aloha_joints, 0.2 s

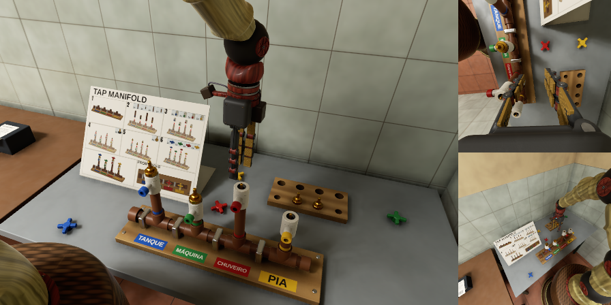R joints 48 6 31 99 1 45 67, 376 -373 223, -1 2 -100, 91 -42 -1, 48. Torso joints 263. Base. Camera -177 -322 638, 82 -4 -57, -4 -100 2
[0.829, 0.105, 0.538, 1.728, 0.012, 0.784, 1.164, 0.36, 0.263, 0.000, 0.000, 0.000]

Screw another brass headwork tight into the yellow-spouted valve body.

[0.848, 0.214, 0.533, 1.626, 0.002, 0.775, 0.977, 0.36, 0.263, 0.000, 0.000, 0.000]
